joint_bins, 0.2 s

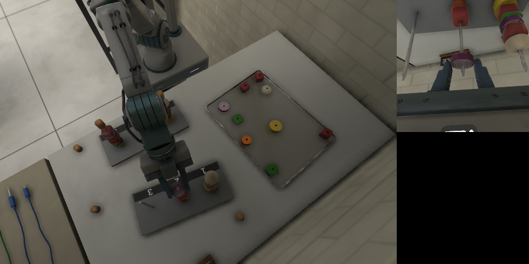R joints 44 28 35 78 -16 41 0, 702 -220 158, 60 -10 -79, 16 99 0, 37. Torso joints 352. Base. Camera 804 -213 712, -35 20 -92, 51 86 -1

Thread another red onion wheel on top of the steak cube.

126 131 123 143 125 110 131 83 128 128 128 128
